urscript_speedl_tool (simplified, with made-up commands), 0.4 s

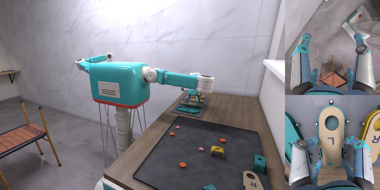R 384 474 1110, 0 100 0, 98 -1 21, 83, tips 0 -49 123, 43 0 123, 0 47 123, -48 0 123. L -344 321 1574, 0 100 0, 87 0 -50, 126, tips 0 73 123, 73 0 123, 0 -73 123, -73 0 123. Base. Camera 509, -2 33 94, 100 5 0

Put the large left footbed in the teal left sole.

right: speedl(in_tool([0.002, 0.001, -0.028, 0.00, 0.00, 0.00]), a=5)
right: rq_move(61)
right: set_thumb([0.000, -0.041, 0.002])
right: set_index([0.058, -0.003, 0.004])
right: set_middle([0.009, 0.059, 0.004])
right: set_ring([-0.061, -0.003, 0.004])
left: speedl(in_tool([0.000, 0.000, 0.000, 0.00, 0.00, 0.00]), a=5)
left: rq_move(0)
left: set_thumb([0.000, 0.000, 0.000])
left: set_index([0.000, 0.000, 0.000])
left: set_middle([0.000, 0.000, 0.000])
left: set_ring([0.000, 0.000, 0.000])
set_base([0.000, 0.000, 0.000])
